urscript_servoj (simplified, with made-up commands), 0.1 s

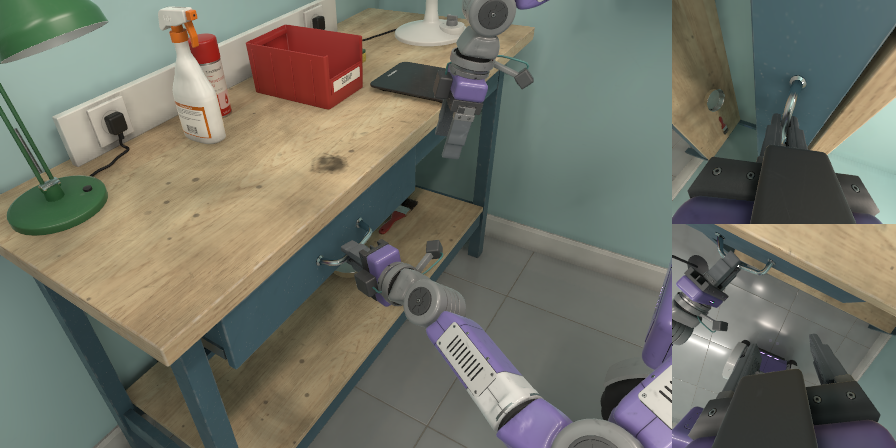R joints -23 41 0 86 -21 51 -1, 527 13 219, 18 12 -98, 57 -82 0, 70. L joints 74 107 76 101 11 -16 -43, 620 191 51, 92 -35 -19, 20 -1 98, 11. Torso joints 131. Camera 183 774 672, 50 -62 -60, -81 -58 -8
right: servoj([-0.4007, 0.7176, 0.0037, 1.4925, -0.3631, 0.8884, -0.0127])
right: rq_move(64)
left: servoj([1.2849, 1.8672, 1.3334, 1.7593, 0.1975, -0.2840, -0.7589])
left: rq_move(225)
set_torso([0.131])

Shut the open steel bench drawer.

right: servoj([-0.3989, 0.7218, 0.0045, 1.4861, -0.3617, 0.8917, -0.0153])
left: servoj([1.1963, 1.8620, 1.3547, 1.6378, 0.2135, -0.2562, -0.7360])
left: rq_move(255)
